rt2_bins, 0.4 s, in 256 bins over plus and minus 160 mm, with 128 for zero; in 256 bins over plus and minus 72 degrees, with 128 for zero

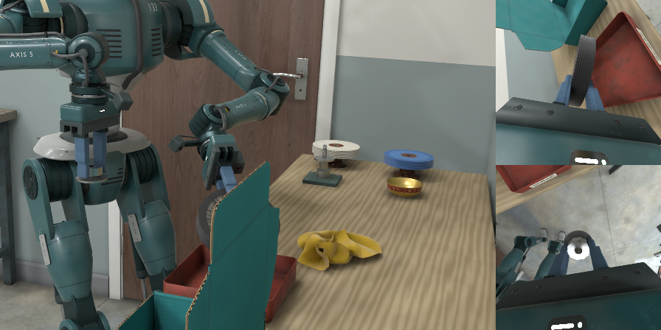R 433 -293 223, 1 0 -100, 39 -92 0, 36. L 589 -93 165, 77 -35 -53, -49 22 -84, 25. Base. Camera 1475 -906 559, -70 67 -26, 68 73 4

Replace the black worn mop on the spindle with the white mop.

0 128 128 128 128 128 128 255 140 124 90 131 134 128 254 128 128 128
